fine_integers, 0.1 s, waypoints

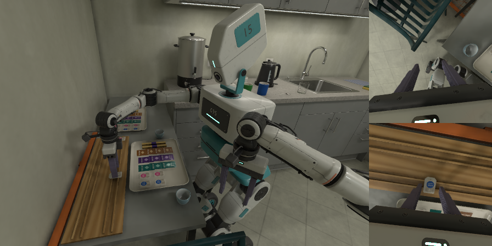R 584 -101 47, 0 0 -100, -24 -97 0, 53. L 264 308 167, 0 0 -100, 51 -86 0, 70. Base. Camera 616 592 650, -42 -77 -48, -89 46 5
58402,-10088,4744,31187,-3770,-75,5330,26354,30818,16665,-30279,-8319,-21,7030,0,0,0

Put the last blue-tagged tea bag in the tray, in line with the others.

58293,-10054,4771,31217,-3831,31,5330,26332,30822,16663,-30269,-8228,-45,7030,-7,-4,4
